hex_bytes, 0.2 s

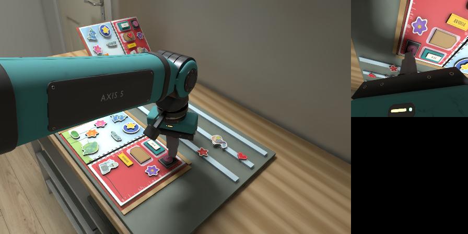R 30 434 448, 8 100 5, -96 7 28, 0. Camera 492, 5 59 81, 100 -9 0

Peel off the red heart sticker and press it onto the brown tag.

7CD7827A57598AE7C7A78
